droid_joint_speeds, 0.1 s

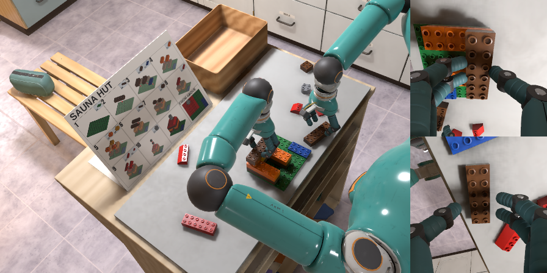R joints 141 75 -100 134 110 -74 96, 364 -154 924, 0 -1 -100, 97 -24 0, 43, tips 0 -31 145, 12 30 146, -12 30 147. L joints 135 50 -89 103 -68 83 81, 457 29 954, 0 1 -100, 100 3 0, 25, tips 0 21 145, 12 -21 146, -12 -21 146. Torso joints 384. Base. Camera 46 583 1951, 45 -40 -80, -77 -63 -13

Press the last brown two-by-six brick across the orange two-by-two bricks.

[-0.16, -0.06, -0.06, 0.01, -0.20, 0.11, 0.05, 0.66, 0.000, 0.000, 0.000, 0.000, 0.000, 0.000, 0.000, 0.000, 0.000, -0.11, 0.09, 0.04, 0.04, -0.03, -0.15, -0.05, 0.91, 0.000, 0.000, 0.000, 0.000, 0.000, 0.000, 0.000, 0.000, 0.000, 0.000, 0.000, 0.000, 0.00]
